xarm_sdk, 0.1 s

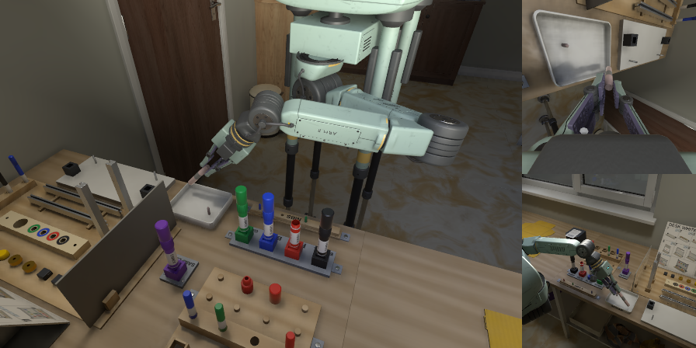R 561 -137 869, 14 -65 -74, 16 -73 67, 13. Base. Camera 1020 357 1355, -64 -46 -62, -57 82 -2
arm.set_servo_cartesian([561.0, -136.5, 868.7, 138.1, 0.1, 12.2])
arm.set_gripper_position(92)
base.move(0.0, 0.0, 0.0)

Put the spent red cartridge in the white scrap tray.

arm.set_servo_cartesian([560.9, -137.9, 866.3, 138.0, 0.0, 12.3])
arm.set_gripper_position(2)
